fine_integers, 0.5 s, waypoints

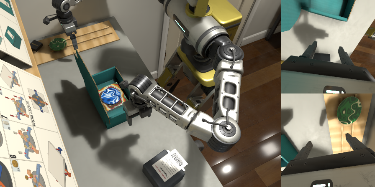R 490 -355 111, 0 1 -100, 5 -100 -1, 110. L 388 207 151, 1 0 -100, -100 -5 -1, 70. Base. Camera 606 642 1037, -26 -50 -83, -90 43 2
48961,-35545,11097,-31319,-753,36,10997,38779,20676,15115,-22705,21650,-62,7024,0,0,0

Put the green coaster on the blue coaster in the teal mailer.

55260,-44581,8497,-31446,-763,17,10997,38705,20670,15202,-22705,21649,-63,7024,1,-3,1
